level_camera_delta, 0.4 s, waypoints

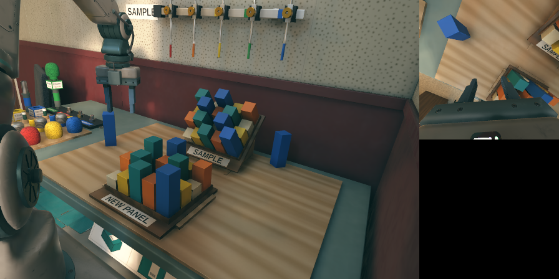R -248 221 736, 1 100 0, 100 -1 2, 54. Base. Camera 408, 3 38 92, 100 -7 0

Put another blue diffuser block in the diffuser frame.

R412533627501466500500 B500500500
